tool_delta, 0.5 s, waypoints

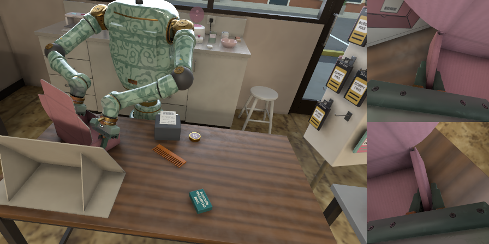R -479 659 853, -26 91 -32, -78 -1 62, 16. L -295 659 705, -25 90 -35, -80 1 60, 9. Base. Camera 686, 5 57 82, 100 -8 0

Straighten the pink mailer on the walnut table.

R495500511499501499492 L500501502500502500491 B500500500
